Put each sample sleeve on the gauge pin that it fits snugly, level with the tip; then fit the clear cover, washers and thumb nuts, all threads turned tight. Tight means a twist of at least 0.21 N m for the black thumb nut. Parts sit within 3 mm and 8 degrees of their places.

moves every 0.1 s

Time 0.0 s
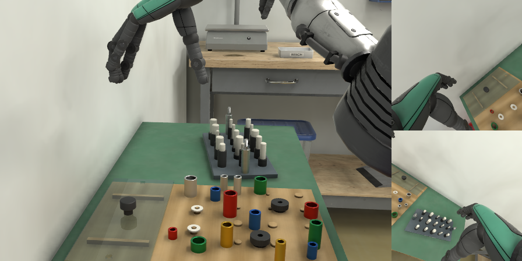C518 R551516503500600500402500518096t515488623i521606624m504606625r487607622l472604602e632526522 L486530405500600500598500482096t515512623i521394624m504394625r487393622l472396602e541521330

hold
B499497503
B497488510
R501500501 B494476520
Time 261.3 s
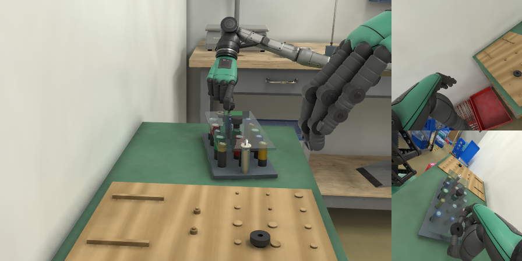C518 R520580540499600499483499402016t518525607i517567607m507544563r490542556l478541551e595552537 L540533347500600500600500499096t515512623i521394624m504394625r487393622l472396602e612533295

R500496500
R500495500
R500494500t498507497m500501500r500501500l500501500
R500494500
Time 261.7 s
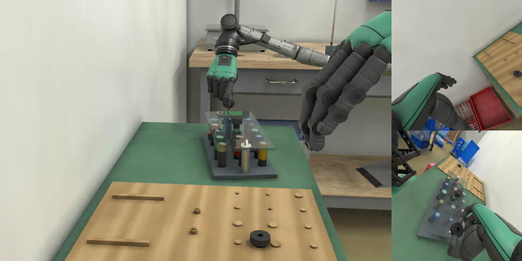C518 R520578540500600500482500402016t517525607i517567608m507545563r490542556l478542551e595551537 L540533347500600500600500499096t515512623i521394624m504394625r487393622l472396602e612533295

R500496501
hold
R500499500
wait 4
R501499501
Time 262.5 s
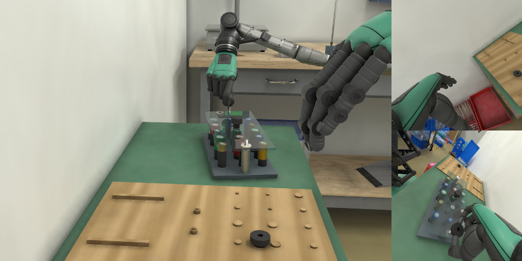C518 R520577540500600500482500402016t516525607i517567608m507545563r490542556l478542551e594551537 L540533347500600500600500499096t515512623i521394624m504394625r487393622l472396602e612533295

hold
hold
hold
R499499495500506500500
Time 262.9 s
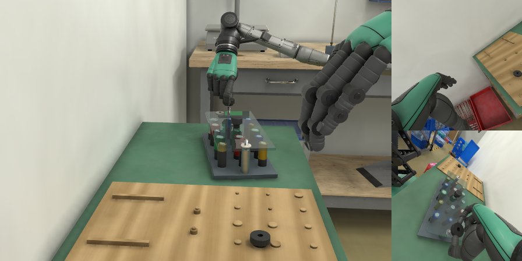C518 R520577540500600500481500402016t516525607i517567608m507545563r490542556l478542551e595551537 L540533347500600500600500499096t515512623i521394624m504394625r487393622l472396602e612533295

R497499490500513500500
R497500488500516500500t501507497
R497500489499517500500
R497500489499517500500
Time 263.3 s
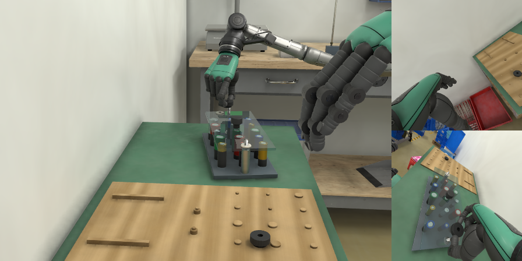C518 R518577536501600500458500409016t517525607i517567608m507545563r490543556l478542551e601553540 L540533347500600500600500499096t515512623i521394624m504394625r487393622l472396602e612533295

R497499490500517501500e519497510
R497500490500517501500
R498500491499517500500
R497500491499517501500
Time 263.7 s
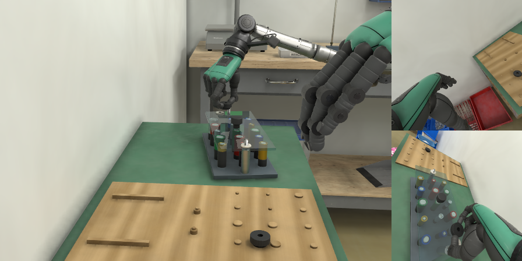C518 R517577531501600499436500423016t517525607i517567608m507545563r490543556l478542551e608552544 L540533347500600500600500499096t515512623i521394624m504394625r487393622l472396602e611533295

R498501491500517501500
R498502491500516501500
R497502491499516500500
R497503490499516500500
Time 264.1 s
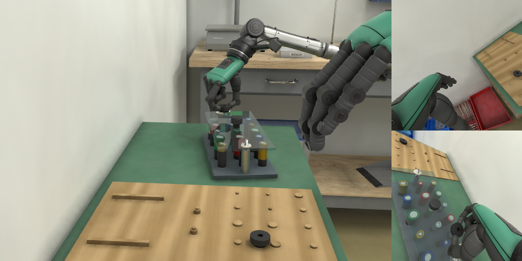C518 R516578527501600499419500441016t517525607i517567608m507545563r490543556l478542551e614549546 L540533347500600500600500499096t515512623i521394624m504394625r487393622l472396602e611533295

R497505490500516501500
R497506490500514501500
R497506491500512500500
R498506494500507500500
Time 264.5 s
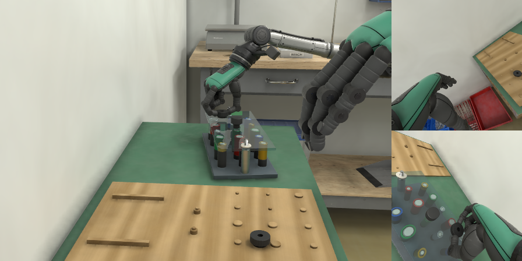C518 R515581523500600499409500458016t517525607i517567608m507545563r490543556l478542551e617548547 L540533347500600500600500499096t515512623i521394624m504394625r487393622l472396602e611533295

R500505498
R500503500
R500502500
hold
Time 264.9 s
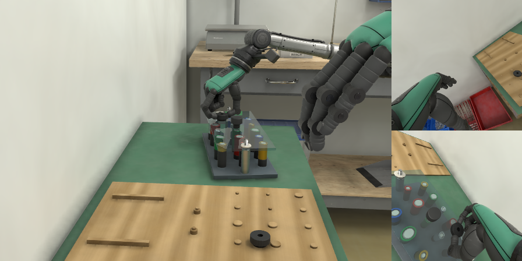C518 R514582523500600499409500458016t517525607i517567608m507545563r490543556l478542551e617548547 L540533347500600500600500499096t515512623i521394624m504394625r487393622l472396602e611533295

hold
hold
R501499500500502500500t500504499i500496499
R501499500500503500500t501500500i500499500
R500499500500503500500t500499500i500501500
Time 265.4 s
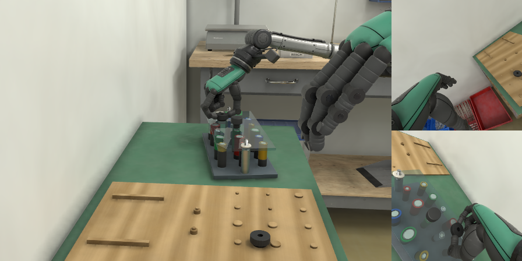C518 R515582523500600499408500460016t517525607i517568608m507545563r490543556l478542551e618547547 L540533347500600500600500499096t515512623i521394624m504394625r487393622l472396602e611533295

R500498500500503500500t500498500i500502500
R500497500t499497500i500502499
R500495501500502500500t499497500i500503500
R500493504500506500500t499496500i499505500m500499504r500499502l501498502
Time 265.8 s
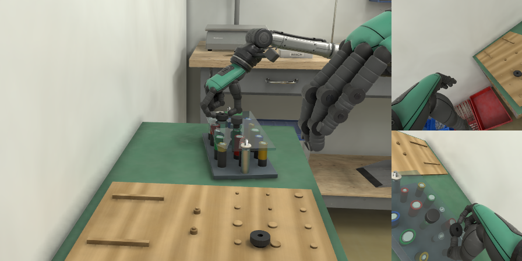C518 R515582523500600499407500463020t517523607i517570608m507545563r490543556l478542551e618547547 L540533347500600500600500499096t515512623i521394624m504394625r487393622l472396602e611533295

R500493507500511500500m500498507r500498506l500499503
R500496510500515500500m500498507l501498505
R501499510500518500500m500500506
R501501510500519500500m500500504r500500502
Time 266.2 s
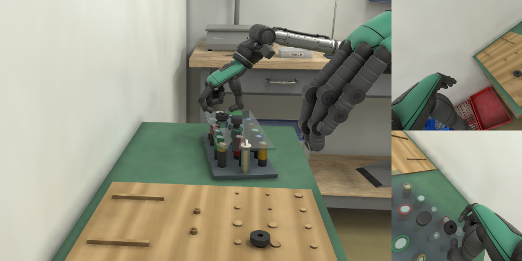C518 R514580527500600499401500484025t516519607i516575608m507543571r490540562l479540556e620545548 L540533347500600500600500499096t515512623i521394624m504394625r487393622l472396602e611533295

R500501509500519500500m500500503r500500502l500500502
R500501508500519500500r500500502
R500500509501518500500r500500502l500500502
R500501508501518500500r500500502
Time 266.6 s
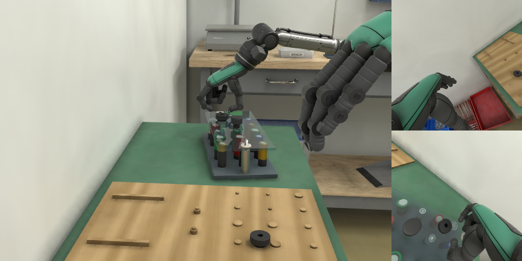C518 R514580531500600499401501512025t516519607i516575608m507543574r490540564l478539558e621544548 L540533347500600500600500499096t515512623i521394624m504394625r487393622l472396602e611533295

R500501508500518501500
R501501508500518500500l501500501
R501501509500518500500
R500501509500518500500
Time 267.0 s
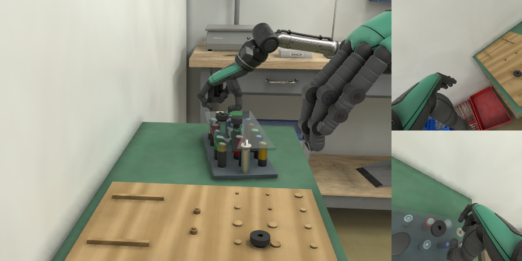C518 R514581535500600499408500538025t516519607i516575608m507543574r490540566l479539559e619546548 L540533347500600500600500499096t515512623i521394624m504394625r487393622l472396602e611533295

R500501510501517500500
R500501509501514500500
R500501507500510500500
R500500504500506500500
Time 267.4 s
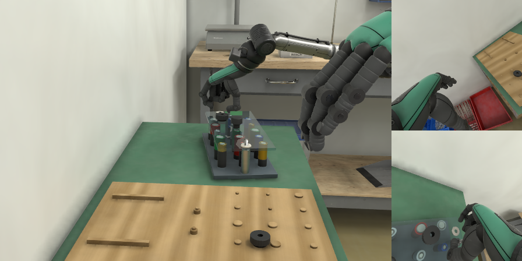C518 R514581539500600499418500557025t516519607i516575608m507543574r490540566l479539559e617548547 L540533347500600500600500499096t515512623i521394624m504394625r487393622l472396602e611533295

hold
hold
R501502501t500502500i500497500
R501504501t500501499i500498499
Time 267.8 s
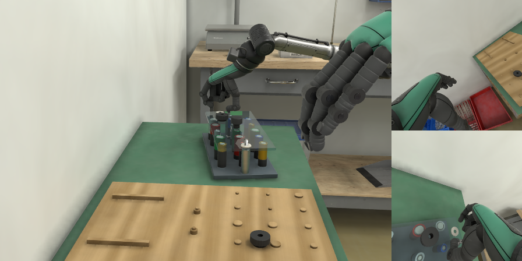C518 R514582539500600500419500559024t516519607i516574608m507543574r490540566l479539559e617548547 L540533347500600500600500499096t515512623i521394624m504394625r487393622l472396602e611533295

R501504501500500499500t501504499i501496499m500500499r500500499l500500499
R501503501t501503500i500498500m500500501r500500501l500499500
Rt500501500i500498500m499500500r500500499l500499500
Rm500500501r500500501l500500501
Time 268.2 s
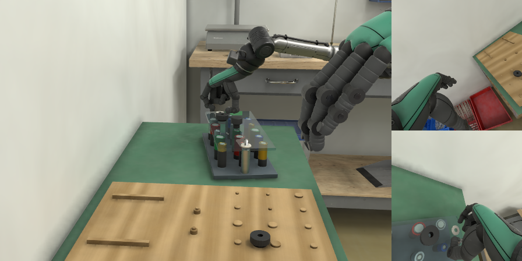C518 R515583540501600500419501559019t517523606i517571607m506543574r490540566l479539559e617548547 L540533347500600500600500499096t515512623i521394624m504394625r487393622l472396602e611533295

Rt500501500i500498500r500500499
Rt501504499i501495499m500500498r500500498l500501498
Rt501501500i500501500m500501500r500500501l501500500
R500500500m500500501r500500501
R500501500l500500501
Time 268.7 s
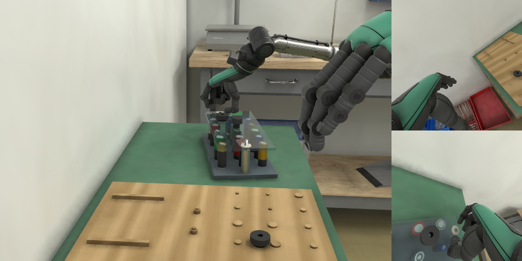C518 R515583540501600500419501559018t517524606i517570607m506544574r490540566l479539559e617548547 L540533347500600500600500499096t515512623i521394624m504394625r487393622l472396602e611533295

hold
R500501500
R500501500
hold
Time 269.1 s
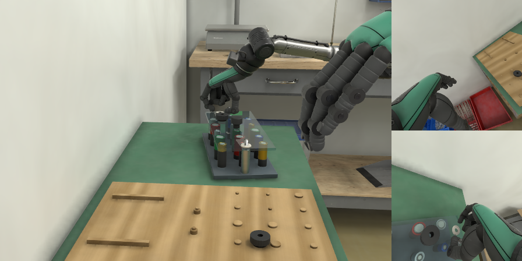C518 R515584540501600500419501559018t517524606i517571607m506543575r490540566l478539560e617549547 L540533347500600500600500499096t515512623i521394624m504394625r487393622l472396602e611533295

hold
R501500500
hold
R500500500
hold
R500500500
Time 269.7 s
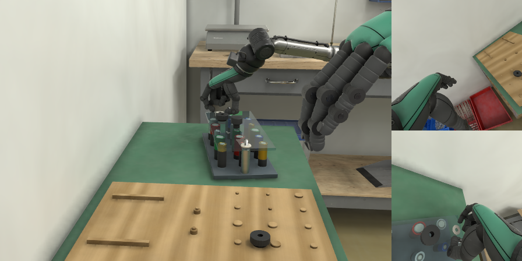C518 R515584540501600500419501559018t517524606i517571607m506543575r490540566l478539560e617548547 L540533347500600500600500499096t515512623i521394624m504394625r487393622l472396602e611533295

R500501500
hold
R500502500
Ri500500501
hold
R500502500
Rt499499501
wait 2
Rt500505500i500495500
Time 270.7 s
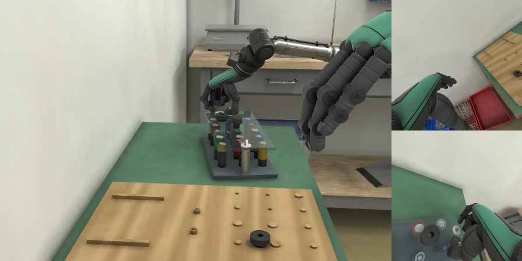C518 R515584540500600500419500559018t517523606i517570607m506543575r490540566l478539560e617549547 L540533347500600500600500499096t515512623i521394624m504394625r487393622l472396602e611533295

R501502500
Ri500500501
Ri500501500
hold
R500501499t501501500
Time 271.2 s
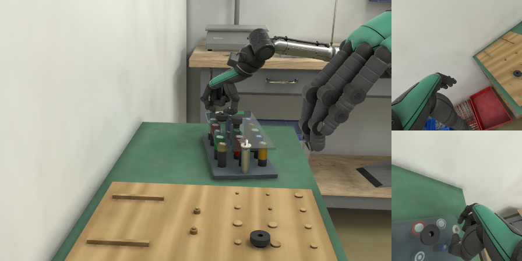C518 R515584540500600500419500559013t517529606i517569607m506543575r490540566l478539560e617548547 L540533347500600500600500499096t515512623i521394624m504394625r487393622l472396602e611533295

Rt501502500
hold
Rt500502500
hold
R500502500
Rt500501500
R500501500
hold
Rt500499500i500498500m500500499r500500499
Rt500500499i500497499m500500497r500500497l501500497
hold
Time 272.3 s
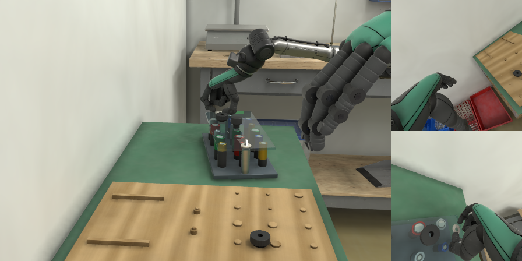C518 R515584540501600500419501559009t518531605i517568607m506543573r490540564l479539558e617548547 L540533347500600500600500499096t515512623i521394624m504394625r487393622l472396602e611533295

Rt500501499i500497499m500500497r500500497
Ri500499500m500500497r500500497l500500498
Rt500499501i500500501m500500497l500500498
R500500500t500499501m500500497r500501498l500501498
Rt500500501i500500501
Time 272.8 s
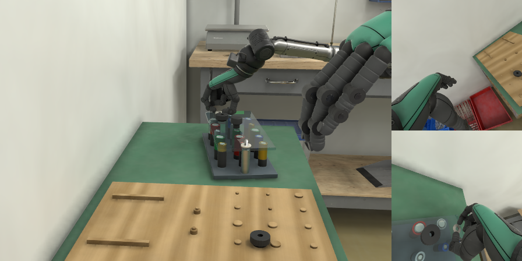C518 R515585540501600500419501559008t518532605i518566606m507543569r490540561l479540555e617548547 L540533347500600500600500499096t515512623i521394624m504394625r487393622l472396602e611533295

Ri500499500
R500498500t500502500i500497500m500501499r500501499
R500495500t500504499m500501498r500501498l500501498
R500492500t500503499m500500497r500501497
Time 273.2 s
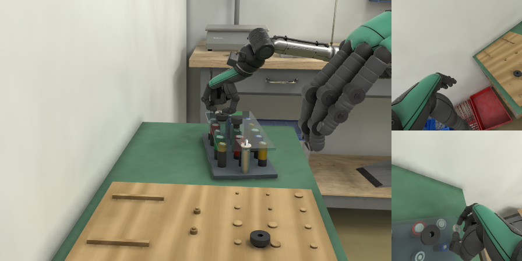C518 R515584540501600500419501559007t518533606i518565607m507544567r490542559l479541554e617548547 L540533347500600500600500499096t515512623i521394624m504394625r487393622l472396602e611533295

R500490500t500501500m500500498
R500492500m499500500r499500500
R500496500t500501499m500500501r500500501l500499501
Rt500502499
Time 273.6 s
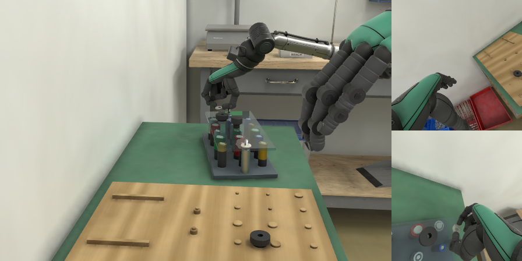C518 R515581540501600500419501559007t517532606i518565607m506544566r490542558l478541553e616548547 L540533347500600500600500499096t515512623i521394624m504394625r487393622l472396602e611533295

Rm500500501r500500501
hold
R501498500
R501494500
R503493501
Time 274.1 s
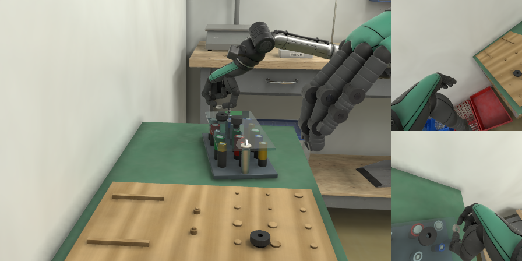C518 R515580540501600500419501559007t517533606i518565607m506544566r490542559l478540554e616548547 L540533347500600500600500499096t515512623i521394624m504394625r487393622l472396602e611533295

R506495501
R510498502
R513499502
R512499502
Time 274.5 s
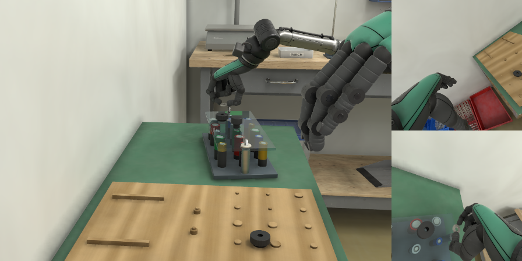C518 R519579540501600500419501559007t517533606i518565607m506544566r490542559l478540554e620544548 L540533347500600500600500499096t515512623i521394624m504394625r487393622l472396602e611533295

R509500501
R505501501
hold
R501500500
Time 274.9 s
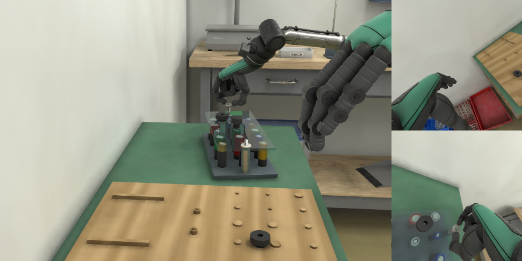C518 R521579541501600500419501559007t517533606i518565607m506544566r490542559l478540554e623541548 L540533347500600500600500499096t515512623i521394624m504394625r487393622l472396602e611533295

hold
hold
R500501500
R500502500
R500504500
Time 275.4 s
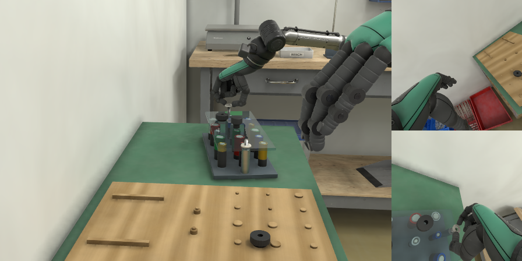C518 R521579541501600500419501559007t517533606i518565607m506544566r490542559l478540554e624541548 L540533347500600500600500499096t515512623i521394624m504394625r487393622l472396602e611533295

R500504500
R501505500500499500500
R501505500
R500506500
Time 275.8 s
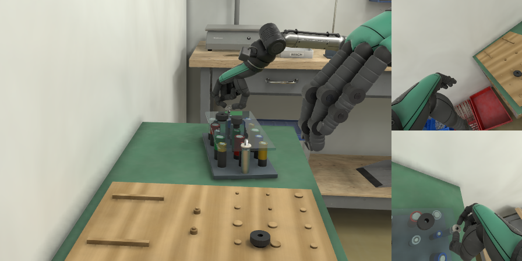C518 R521582541501600500419501558007t517533606i517565607m506544566r490542559l478540554e624541549 L540533347500600500600500499096t515512623i521394624m504394625r487393622l472396602e611533295

R500507500i501497499l501500500
R500505500
R500503500
Ri500498499
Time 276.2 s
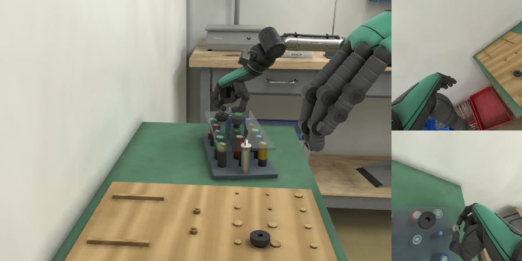C518 R521584541501600500419501558007t517533606i518565607m506544566r490542559l479540554e624541549 L540533347500600500600500499096t515512623i521394624m504394625r487393622l472396602e611533295

R500501499
hold
hold
hold
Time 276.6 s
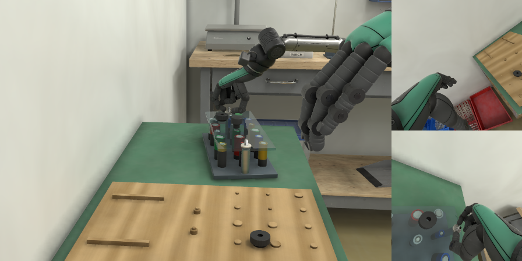C518 R521584541501600500419501558007t517533606i518565607m506544566r490542559l479540554e624541549 L540533347500600500600500499096t515512623i521394624m504394625r487393622l472396602e611533295

Rt500501500i500499500
Rt500499500i500501500
Rt500498500i500502500
Rt500497500i500503500
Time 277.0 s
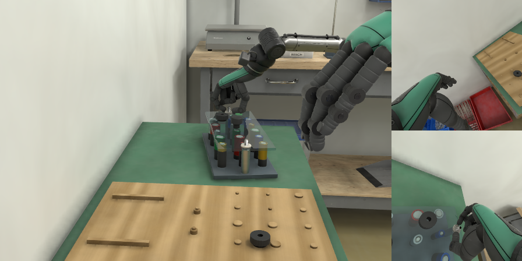C518 R521584541501600500419501558009t517532606i517567607m506544566r490542559l479540554e624541549 L540533347500600500600500499096t515512623i521394624m504394625r487393622l472396602e611533295

Rt499492501i499506500m500500503r500500502l500500502
Rt499492501i499504500m500499505l501498503
Rt500494501m500500506
Rt500497500r500500502l501499503
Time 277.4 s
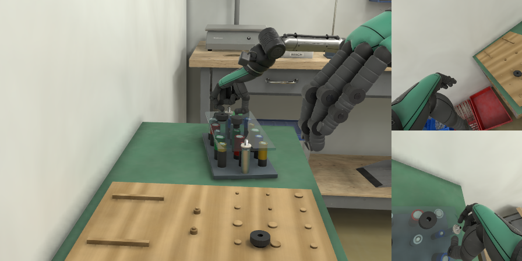C518 R521584541501600500419501558019t517524607i517571607m506544572r490542561l479539556e624541549 L540533347500600500600500499096t515512623i521394624m504394625r487393622l472396602e611533295

Rm500500503r500500502l500500502
Rr500500502
Rr500500502l500500501
Rl500500501
Rl500500501
Rr500499501
Rt500497500i500503500
R501499500500502500500t499493500i499506500r500499501
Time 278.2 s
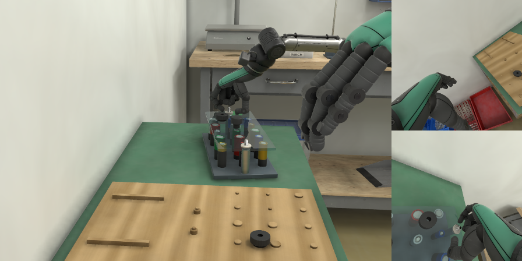C518 R521584541501600500419501558019t517523607i517571607m506543574r490541565l478539559e624541549 L540533347500600500600500499096t515512623i521394624m504394625r487393622l472396602e611533295

R500499500500503500500t499494500r500499501
R500499500500503500500
R500498500500503500500t500499500
R500496500
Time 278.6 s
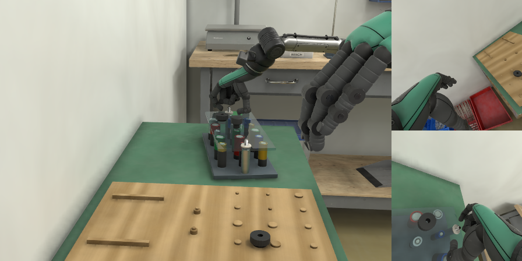C518 R521583541501600500421501562029t516517607i516577607m506543574r490540566l478539559e623542548 L540533347500600500600500499096t515512623i521394624m504394625r487393622l472396602e611533295

R500495500500500500500
R499492496500495500500
R498490492500489500500
R497491489500484500500
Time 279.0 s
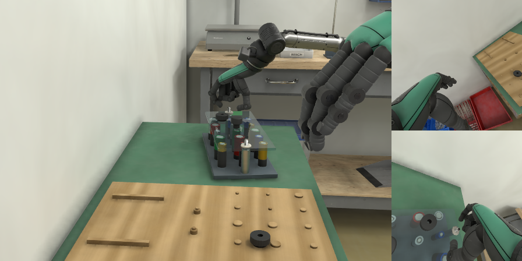C518 R521581539501600500417501556029t516517607i516577607m506543574r490540566l478539559e623541548 L540533347500600500600500499096t515512623i521394624m504394625r487393622l472396602e611533295

R497494489500482500500
R496496490500481500500
R497498491499481500500
R497498491499481500500
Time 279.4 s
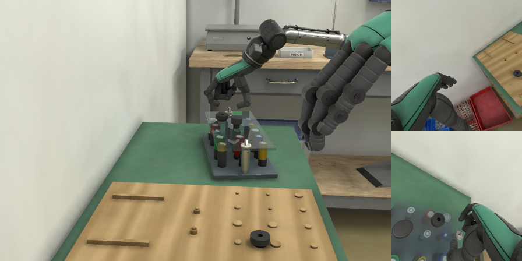C518 R519579535501600500405501531029t516517607i516577607m506543574r490540566l478539559e625540549 L540533347500600500600500499096t515512623i521394624m504394625r487393622l472396602e611533295

R497497492500481500500
R497497492500482501500
R497498492500482501500
R497498492500482500500
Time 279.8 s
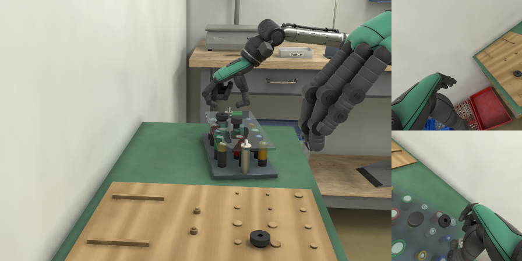C518 R518578531500600500400500507029t516517607i516577607m506543574r490540566l478539559e625540549 L540533347500600500600500499096t515512623i521394624m504394625r487393622l472396602e611533295

R497498492500482500500
R497499491500482500500
R497499491500482500500
R497499490500482500500
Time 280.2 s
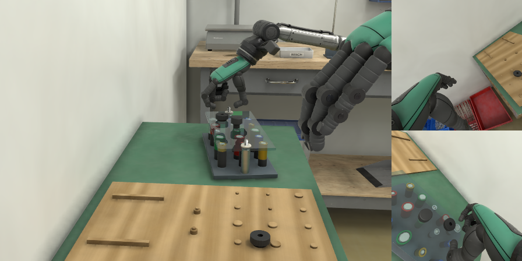C518 R517577527500600500403500476029t516517607i516577607m506543574r490540566l478539559e621543548 L540533347500600500600500499096t515512623i521394624m504394625r487393622l472396602e611533295

R497500490500483500500
R497502491500485500500
R497503492500489500500
R498502495500494500500
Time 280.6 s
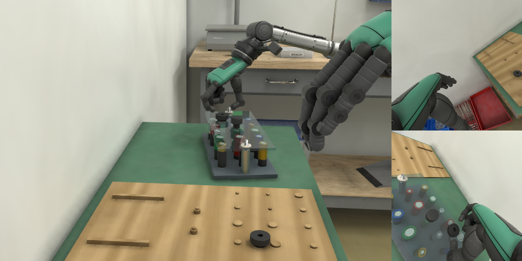C518 R515578523500600500411500455029t516517607i516577607m506543574r490540566l478539559e617548547 L540533347500600500600500499096t515512623i521394624m504394625r487393622l472396602e611533295

hold
hold
hold
R500506502t501505500i501495500
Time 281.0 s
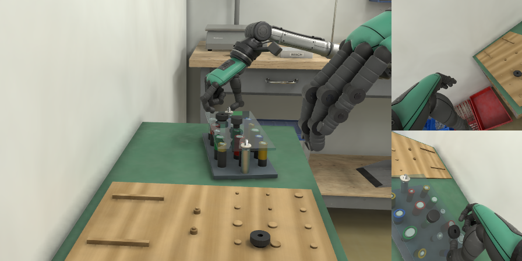C518 R515578523499600500411500454028t516517607i516577607m506543574r490540566l478539559e617548547 L540533347500600500600500499096t515512623i521394624m504394625r487393622l472396602e611533295

R499511503
R499512502i501495500
R500508500t500503500i500495500
Ri500495500
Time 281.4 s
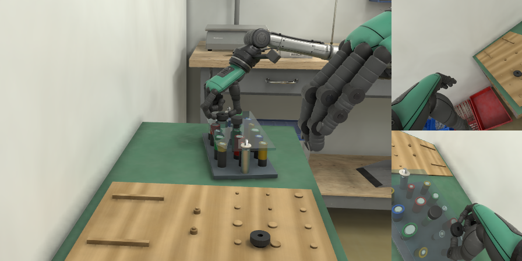C518 R515582523500600500411500454020t517522607i517571608m506543574r490540566l478539559e617549547 L540533347500600500600500499096t515512623i521394624m504394625r487393622l472396602e611533295

Ri500495500
R500500500t501503500i501495500
Rt500500499i500499499
Rt500503498i500497498m500500499r500500499l501501499
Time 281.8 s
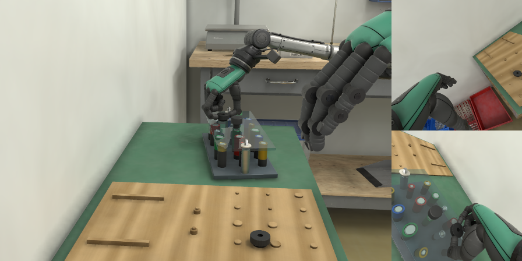C518 R515583523499600500411500454017t517523607i517567608m506543574r490540566l478539559e617549547 L540533347500600500600500499096t515512623i521394624m504394625r487393622l472396602e611533295

Rt500506498i501495498m500500497r500500497l501500497
R500499500t500507498i501493498l501500497
R500496500t500507498i501492497m500500497r500500497l501500497
R501493501i501491497m500500497r500500497l501501497
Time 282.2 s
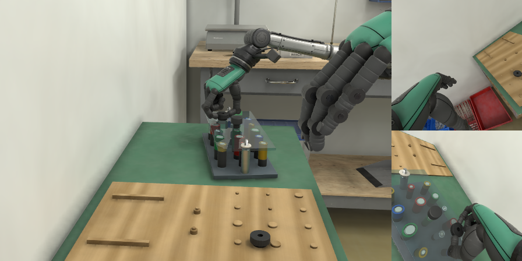C518 R515582523499600500411500454015t517525606i517567607m506543570r490540562l479539556e617549547 L540533347500600500600500499096t515512623i521394624m504394625r487393622l472396602e611533295

R503490508500497500500t501507498m500500497r500500497
R505488517500494500500m500500497r500500497l500500498
R508488525500490499500m500500497r500500497l500500498
R509490530500487499500
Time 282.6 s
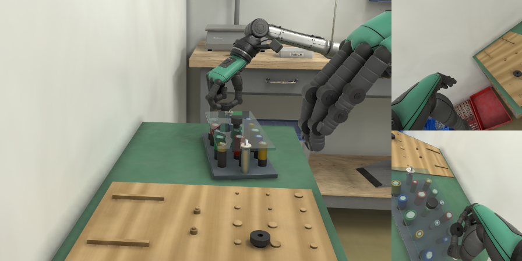C518 R517578530500600500416500446015t517525607i517567608m506543567r490540559l479540553e617548547 L540533347500600500600500499096t515512623i521394624m504394625r487393622l472396602e611533295

R508493528500488500500t500507497m500500497r500501498
R507497523500491500500l500501499
R506501515500494499500
R503502509m500501498r499501499
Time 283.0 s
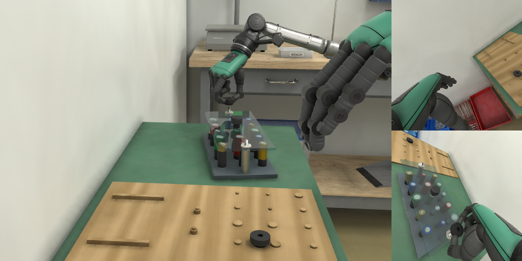C518 R520576540500600499424499434015t517525607i517567608m506543564r490541557l479541552e616548547 L540533347500600500600500499096t515512623i521394624m504394625r487393622l472396602e611533295

R501502504
Rm500501499r500501499l500501499
hold
hold
R501502501r499502499
